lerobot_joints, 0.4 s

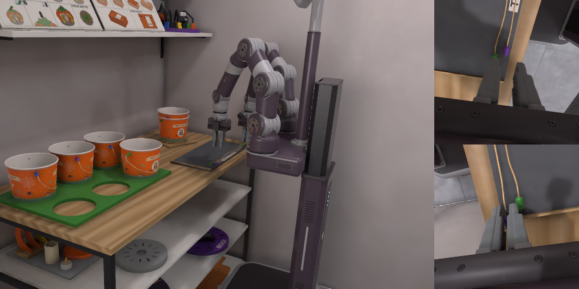R joints 35 16 26 123 23 22 36, 289 -310 40, 0 17 -98, 100 -4 0, 10. L joints -30 -3 34 116 0 32 119, 302 49 105, 0 0 -100, -100 3 0, 22. Torso joints 682. Base. Camera -344 1665 628, 36 -89 -29, -92 -39 6
{"right_j1.pos": 35.0, "right_j2.pos": 15.5, "right_j3.pos": 26.4, "right_j4.pos": 123.1, "right_j5.pos": 22.7, "right_j6.pos": 22.0, "right_j7.pos": 35.8, "right_grip.pos": 10, "left_j1.pos": -30.0, "left_j2.pos": -2.5, "left_j3.pos": 34.4, "left_j4.pos": 116.4, "left_j5.pos": -0.3, "left_j6.pos": 31.5, "left_j7.pos": 118.6, "left_grip.pos": 23, "t1.pos": 682.2, "forward.pos": 0.0, "left.pos": 0.0, "turn_left.pos": 0.0}

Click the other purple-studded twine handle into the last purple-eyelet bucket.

{"right_j1.pos": 34.9, "right_j2.pos": 15.6, "right_j3.pos": 26.3, "right_j4.pos": 123.1, "right_j5.pos": 22.5, "right_j6.pos": 22.1, "right_j7.pos": 36.0, "right_grip.pos": 0, "left_j1.pos": -30.4, "left_j2.pos": -0.6, "left_j3.pos": 36.0, "left_j4.pos": 115.8, "left_j5.pos": -0.4, "left_j6.pos": 28.8, "left_j7.pos": 119.1, "left_grip.pos": 19, "t1.pos": 682.2, "forward.pos": 0.0, "left.pos": 0.2, "turn_left.pos": 0.0}
